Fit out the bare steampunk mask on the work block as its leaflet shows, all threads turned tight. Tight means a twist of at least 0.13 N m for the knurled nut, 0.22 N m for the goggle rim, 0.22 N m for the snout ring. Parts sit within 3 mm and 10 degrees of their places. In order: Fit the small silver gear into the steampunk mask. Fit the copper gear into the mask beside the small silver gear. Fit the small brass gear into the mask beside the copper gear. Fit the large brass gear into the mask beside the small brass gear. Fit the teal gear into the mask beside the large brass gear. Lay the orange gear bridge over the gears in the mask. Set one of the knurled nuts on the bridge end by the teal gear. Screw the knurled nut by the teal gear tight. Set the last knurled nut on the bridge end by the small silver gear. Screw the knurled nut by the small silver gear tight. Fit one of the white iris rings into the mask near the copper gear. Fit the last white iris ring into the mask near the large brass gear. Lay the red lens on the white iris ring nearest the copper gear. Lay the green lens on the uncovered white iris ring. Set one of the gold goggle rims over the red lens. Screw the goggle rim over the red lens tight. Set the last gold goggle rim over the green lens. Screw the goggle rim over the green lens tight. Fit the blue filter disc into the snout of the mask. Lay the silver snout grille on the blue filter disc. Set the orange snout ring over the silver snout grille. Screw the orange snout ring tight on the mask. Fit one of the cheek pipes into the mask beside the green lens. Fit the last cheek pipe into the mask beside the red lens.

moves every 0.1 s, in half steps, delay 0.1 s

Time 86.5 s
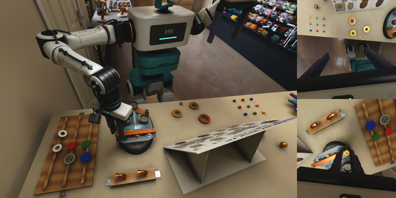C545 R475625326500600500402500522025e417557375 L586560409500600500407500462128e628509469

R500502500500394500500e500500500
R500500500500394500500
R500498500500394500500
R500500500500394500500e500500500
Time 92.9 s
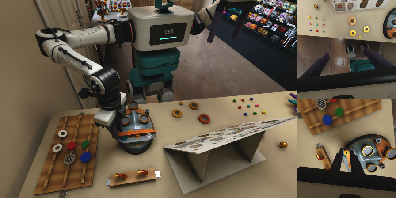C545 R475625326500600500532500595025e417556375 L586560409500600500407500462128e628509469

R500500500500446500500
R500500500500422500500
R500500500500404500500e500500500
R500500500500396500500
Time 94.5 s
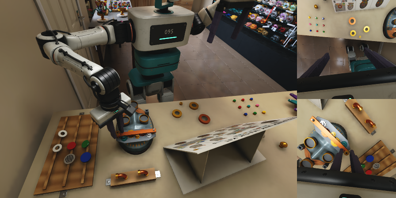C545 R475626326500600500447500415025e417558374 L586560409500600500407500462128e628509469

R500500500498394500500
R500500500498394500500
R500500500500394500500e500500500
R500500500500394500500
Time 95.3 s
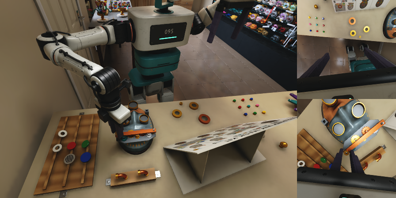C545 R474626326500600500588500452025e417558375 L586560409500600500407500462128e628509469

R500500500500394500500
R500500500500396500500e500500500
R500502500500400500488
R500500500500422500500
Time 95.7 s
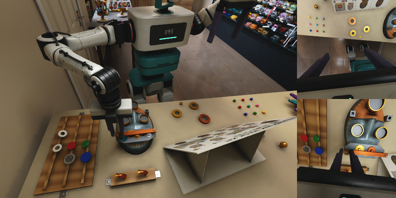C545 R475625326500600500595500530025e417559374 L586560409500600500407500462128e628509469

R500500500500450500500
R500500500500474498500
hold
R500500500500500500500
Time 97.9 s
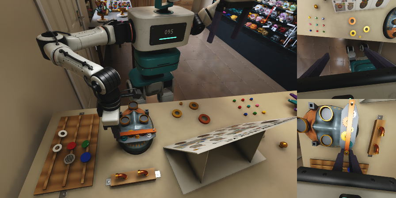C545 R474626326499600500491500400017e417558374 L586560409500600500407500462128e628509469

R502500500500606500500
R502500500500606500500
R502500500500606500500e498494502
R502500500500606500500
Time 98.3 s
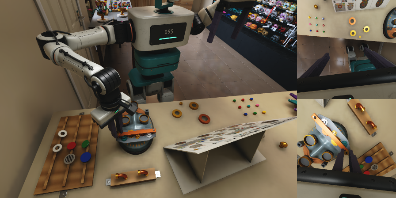C545 R474626327499600500421500438017e417557374 L586560409500600500407500462128e628509469

R502500500500606500500
R502500500498606500500
R502500500498606500500e498494502
R502500500500606498500
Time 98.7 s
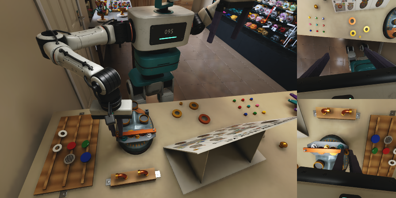C545 R474626327499600500401499515017e417557374 L586560409500600500407500462128e628509469

R500500500500606498500
R500500500500606500500
R500500500500606500500e502492500
R500500500500606500500
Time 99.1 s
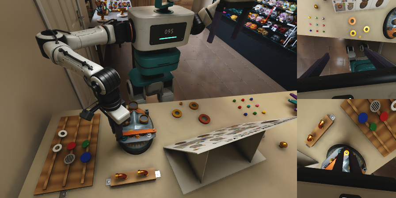C545 R475626326500600500443500582017e417556375 L586560409500600500407500462128e628509469

R500500500500606500500
R500500500500600500510
R500500500500578500508
R500500500500552500500
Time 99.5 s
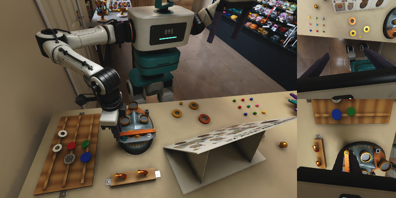C545 R475626326500600500516500599017e417557375 L586560409500600500407500462128e628509469

R500500500500526500500
hold
hold
hold
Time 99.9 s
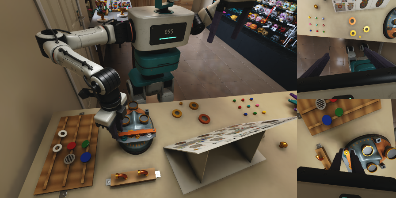C545 R475626326500600500533500594027e417557375 L586560409500600500407500462128e628509469

hold
hold
hold
R500500500500474500500e502492500
R500500500500446500500
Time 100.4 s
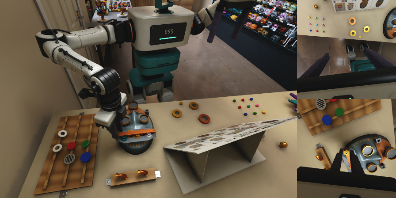C545 R475626326500600500530500595025e417556375 L586560409500600500407500462128e628509469

R500500500500422500500
R500502500500404500500
R500500500500396500500
R500498500500394500500e500498500
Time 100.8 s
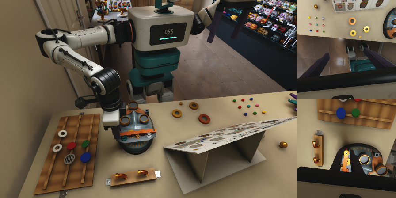C545 R475626326500600500467500594025e417557375 L586560409500600500407500462128e628509469

R500500500500394500500
R500500500500394500500
R500502500500394500500
R500500500500394500500e504498498
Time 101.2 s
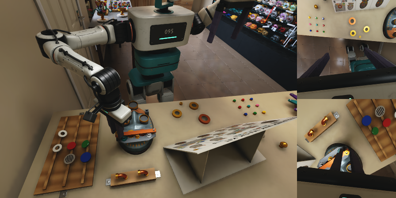C545 R475626326500600500409500541025e417558375 L586560409500600500407500462128e628509469

R500500500500394500500
R500498500500394500500
R500500500500394500500
R500500500500394500500e500498500
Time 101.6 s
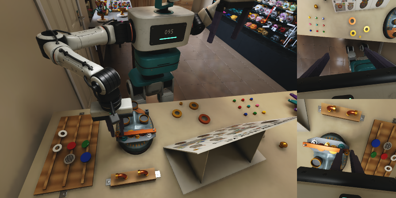C545 R475626326500600500408500461025e417558374 L586560409500600500407500462128e628509469

R500500500500394500500
R500500500500394500500
R500502500500394500500
R500500500500394500500e500500500
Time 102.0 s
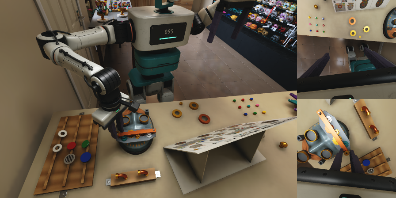C545 R475626326500600500465500406025e417559374 L586560409500600500407500462128e628509469

R500500500500394500500
R500500500498394500500
R500500500498394500500e498496502
R500500500500394500500
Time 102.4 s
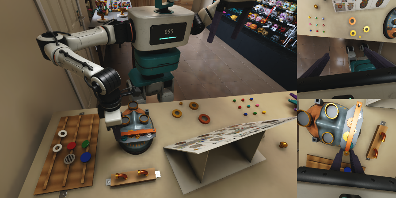C545 R475626326500600500544500410025e417558375 L586560409500600500407500462128e628509469

R500498500500394500500
R500500500500394500500
R500500500500394500500e500500500
R500500500500394500500
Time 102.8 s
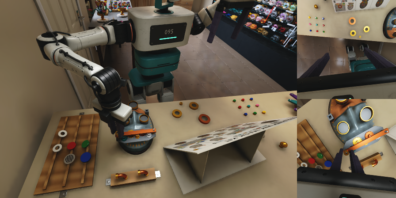C545 R475626326500600500596500471025e417559375 L586560409500600500407500462128e628509469

R500500500500394500500
R500500500500400500484
R500500500500422500500e498496502
R500500500500450500500
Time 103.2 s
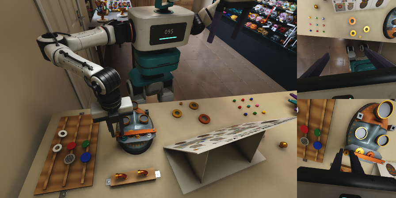C545 R475626326500600500589500546025e417559375 L586560409500600500407500462128e628509469

R500500500500476500500
hold
hold
hold
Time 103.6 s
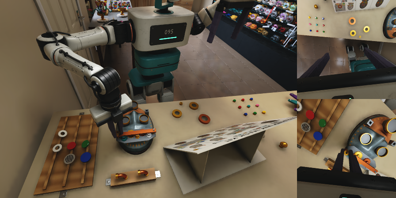C545 R474626326500600500580500560017e417559375 L586560409500600500407500462128e628509469

hold
R502500500500524500500
R502500500500552500500
R500500500500578500500
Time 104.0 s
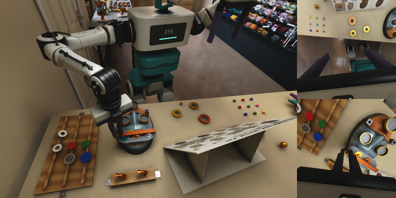C545 R474626326500600500587500548017e417559374 L586560409500600500407500462128e628509469

R500500500500596500500
R500500500500602500500e498494502
R502500500500604500500
R502500500500604500500
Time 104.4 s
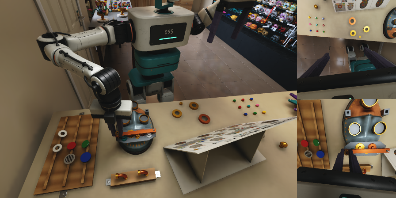C545 R474626326500600500598500478017e417559374 L586560409500600500407500462128e628509469

R502500500500604500500
R500500500500604500500e498494502
R500500500500606500500
R502500500500606500500
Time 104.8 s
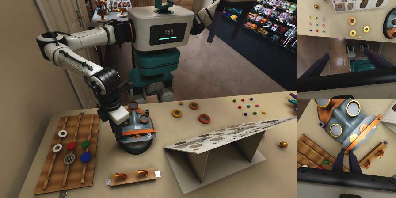C545 R474626326500600500552500415017e417558375 L586560409500600500407500462128e628509469

R502500500500604500500
R502500500500604500500e498494502
R500500500500604500500
R500500500500604500500
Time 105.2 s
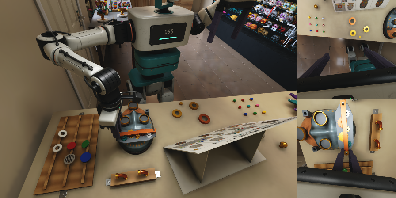C545 R474626326500600500474500403017e417558375 L586560409500600500407500462128e628509469

R502500500500600500500
R502500500500580500500
R502500500500558500500e502492500
R500500500500546500500
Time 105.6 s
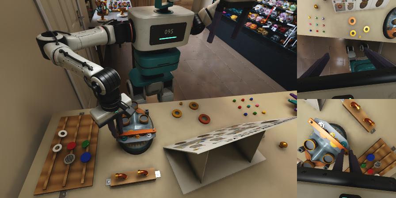C545 R474626326500600500420500440017e417558374 L586560409500600500407500462128e628509469

R500500500500544500500
R500500500500546500500
R502500500500546500500
R502500500500544500500
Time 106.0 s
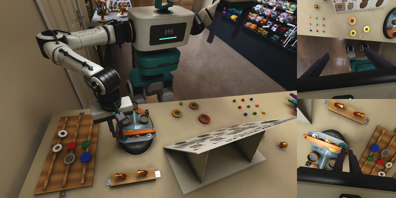C545 R474626326500600500404500472017e417558374 L586560409500600500407500462128e628509469

R500500500500544500500
R500500500500546500500
R500500500500486500500
hold
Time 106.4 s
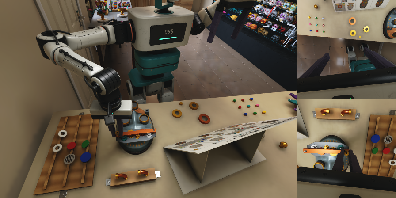C545 R474626326500600500400500499018e417558374 L586560409500600500407500462128e628509469

hold
hold
hold
R500500500500530500500
R500500500500560500500
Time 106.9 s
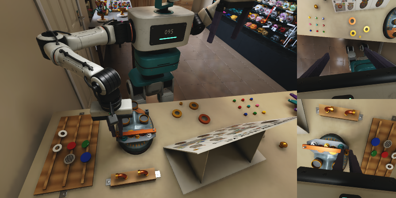C545 R474626326500600500401500489017e417558374 L586560409500600500407500462128e628509469

R500500500500572500500e498494502
R502500500500572500500
R502500500500570500500
R502500500500570500500
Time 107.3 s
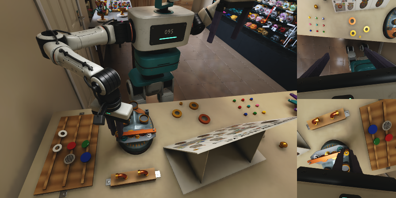C545 R474626326499600500409499541018e417558374 L586560409500600500407500462128e628509469

R502500500500570500500
R502500500500566500500e498496502
R500500500500542498500
hold
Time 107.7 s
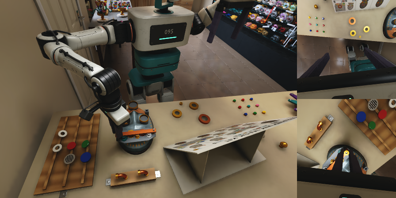C545 R475626326500600501439499579018e417557374 L586560409500600500407500462128e628509469

R500500498500502500500
hold
R500500498498502500500
R500500498498512500500
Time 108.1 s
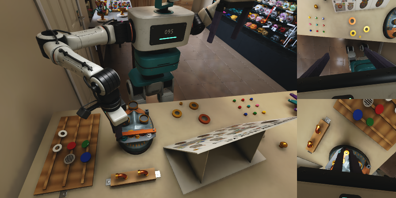C545 R475626326500600500441500581018e417557375 L586560409500600500407500462128e628509469

R500500498500520500500
R502500500500516500500
R502500500500506500510
R502500500500500500507
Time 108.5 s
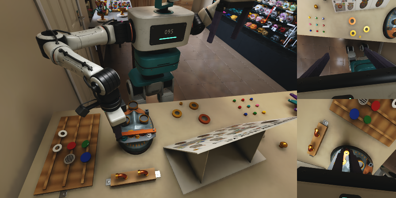C545 R474626326500600500450500587018e417557375 L586560409500600500407500462128e628509469

hold
R500500500
R500498500 L502502500
R500484502 L511510505
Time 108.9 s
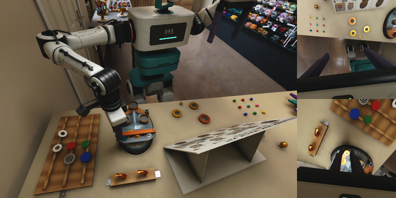C545 R475626326500600500450500586025e417557374 L586560409500600500407500462128e628509469

R507468507 L523524510
R528468524500492500500 L538538517
R550476542500482500504 L548548522
R565488554500464500500e521484488 L550550522e535538533
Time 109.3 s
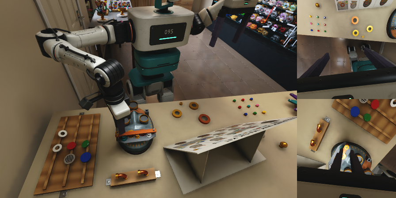C545 R481620331500600500444500583025e419555374 L594568412500600500407500462128e635515474

R576496563500442500500 L546546520e529534531
R578500567502424500500 L534534515
R576504565502416500500 L523524510
R570506558500422500500 L512512505
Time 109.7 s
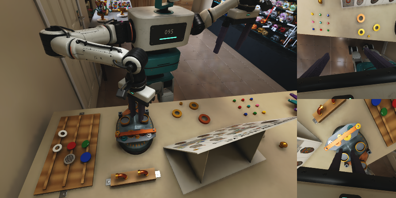C545 R498619346499600500409499542029e427553369 L602576416500600500407500462128e640522479

R559506551500432500500
R546506538502446498500
R537506529502458498500e525494490
R541510536500450500500
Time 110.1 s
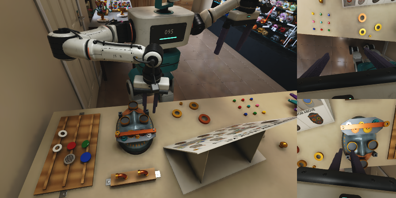C545 R508621355500600500400500499029e434552365 L602577416500600500407500462128e640522480

R555514547500436500500
R567522556502422500500
R574526560502414500500
R574530562500412498500e579508483
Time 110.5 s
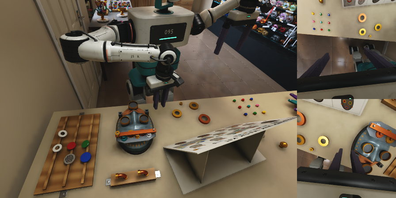C545 R523625367499600500417499444029e449554361 L602577416500600500407500462128e640522479

R574532564500410498500e581510487
R574532564500410500500e587516490
R574530562502412500500e588518496
R574532562502418498500e589516504 L500502500
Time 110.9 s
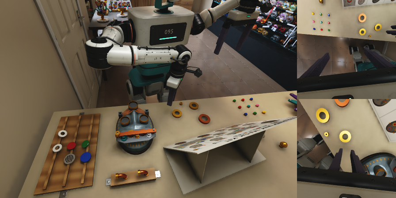C545 R539632381499600500472500404029e469557359 L602576416500600500407500462128e640522479

R574534562500428498500e591522510
R567538556500448498500e586528514
R557540549500470498500e570524516
R535540529500486498500
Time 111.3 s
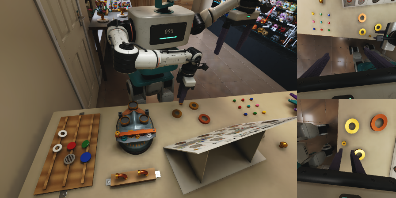C545 R554641394499600500513500401029e488562362 L602577416500600500407500462128e640522479

R515534513
R504518504
R500504500
R500500498
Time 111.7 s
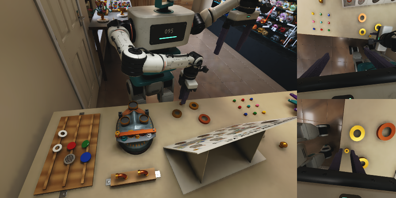C545 R556645395500600500515500401029e490565362 L602577416500600500407500462128e640522479

R500500498500500500500
hold
R500502500
R500510500
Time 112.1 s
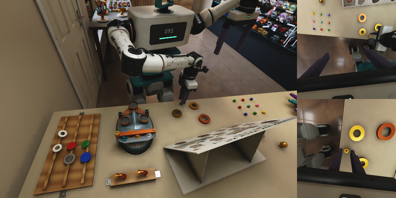C545 R556646395500600500515500401029e490565362 L602577416500600500407500462128e640522479

R500522500500498500500
R500524500
R498520500
R500512498
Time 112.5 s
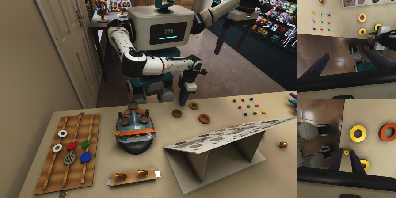C545 R556650395500600500516500401029e490567362 L602577416500600500407500462128e640522479

R500504498
hold
R500500500500500500484
hold
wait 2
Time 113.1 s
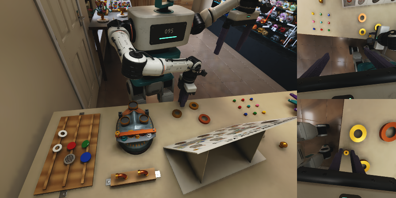C545 R556651395500600500516500401019e490568362 L602577416500600500407500462128e640522479

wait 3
R500500500500500500495
hold
hold
R500480500
R498458500
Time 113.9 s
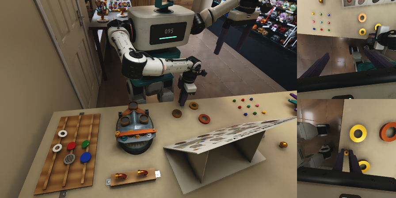C545 R556649395500600500516500401017e490567362 L602577416500600500407500462128e640522479

R493446493
R486446483500494500500
R470450459500474500500
R456456436500452500500
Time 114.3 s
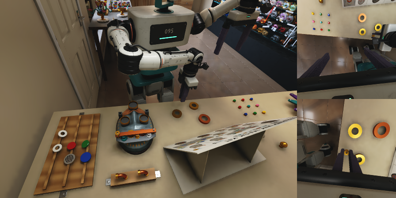C545 R553637390500600500525500403017e484561361 L602577416500600500407500462128e640522480

R447462425500432502500e422476487
R445468423500416502500
R447470423500408502500
R447470423500408500500
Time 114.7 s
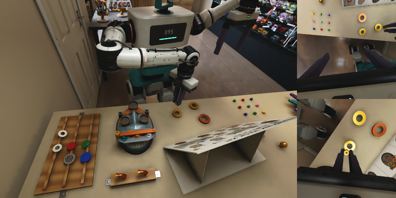C545 R541630373500600500575500434017e467558358 L602577416500600500407500462128e640522480

R445470425498408500500
R445470425498406500500e442488505
R447468423498406500500
R447470423500408500500
